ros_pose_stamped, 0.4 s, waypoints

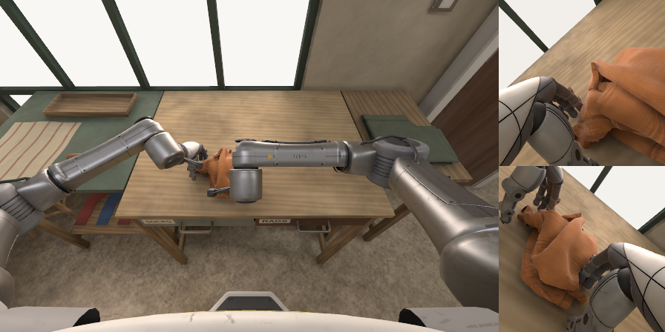R 499 25 830, 0 0 -100, 100 0 0, 52, tips 13 17 134, 25 85 135, 7 85 135, -11 85 131. L 600 188 821, -1 0 -100, -98 18 0, 76, tips 11 -5 134, 25 -97 136, 6 -96 135, -11 -97 131. Base. Head 0 53. Camera 130 2 1453, 60 0 -80, 0 -100 0
right_pose: {position: {x: 0.4986, y: 0.0247, z: 0.8299}, orientation: {x: 0.707, y: 0.707, z: -0.001, w: 0.002}}
right_gripper: {position: 0.0517}
right_thumb: {thumb_x: 0.0131, thumb_y: 0.0171, thumb_z: 0.1337}
right_index: {index_x: 0.0247, index_y: 0.0849, index_z: 0.1351}
right_middle: {middle_x: 0.0067, middle_y: 0.0851, middle_z: 0.1354}
right_ring: {ring_x: -0.0112, ring_y: 0.0852, ring_z: 0.1314}
left_pose: {position: {x: 0.6002, y: 0.1875, z: 0.8209}, orientation: {x: 0.639, y: -0.769, z: 0.000, w: 0.003}}
left_gripper: {position: 0.0755}
left_thumb: {thumb_x: 0.0111, thumb_y: -0.0048, thumb_z: 0.1340}
left_index: {index_x: 0.0250, index_y: -0.0968, index_z: 0.1355}
left_middle: {middle_x: 0.0063, middle_y: -0.0963, middle_z: 0.1353}
left_ring: {ring_x: -0.0113, ring_y: -0.0973, ring_z: 0.1313}
base: {forward: 0.0000, left: 0.0000, turn_left: 0.000}
head: {pan: 0.001, tilt: 0.921}

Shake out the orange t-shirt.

right_pose: {position: {x: 0.4986, y: 0.0254, z: 0.8285}, orientation: {x: 0.704, y: 0.710, z: 0.000, w: 0.001}}
right_gripper: {position: 0.0519}
right_thumb: {thumb_x: 0.0129, thumb_y: 0.0165, thumb_z: 0.1336}
right_index: {index_x: 0.0247, index_y: 0.0853, index_z: 0.1351}
right_middle: {middle_x: 0.0066, middle_y: 0.0847, middle_z: 0.1354}
right_ring: {ring_x: -0.0112, ring_y: 0.0857, ring_z: 0.1313}
left_pose: {position: {x: 0.6000, y: 0.1880, z: 0.8161}, orientation: {x: 0.640, y: -0.769, z: 0.000, w: 0.003}}
left_gripper: {position: 0.0759}
left_thumb: {thumb_x: 0.0104, thumb_y: -0.0043, thumb_z: 0.1339}
left_index: {index_x: 0.0247, index_y: -0.0973, index_z: 0.1355}
left_middle: {middle_x: 0.0063, middle_y: -0.0966, middle_z: 0.1353}
left_ring: {ring_x: -0.0113, ring_y: -0.0971, ring_z: 0.1313}
base: {forward: 0.0007, left: 0.0003, turn_left: 0.000}
